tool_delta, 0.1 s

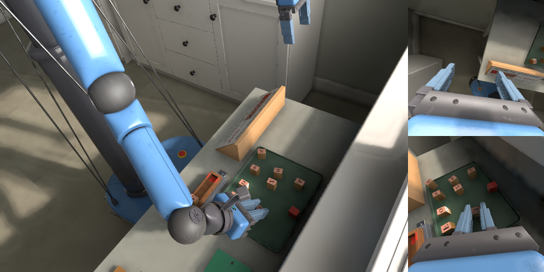R 22 697 346, 65 64 41, 54 0 -84, 21. L 188 508 796, 14 99 -9, -57 1 -82, 94. Base. Camera 737, -12 75 65, 99 16 0

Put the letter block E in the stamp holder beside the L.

R506501496497500497479 B500500500
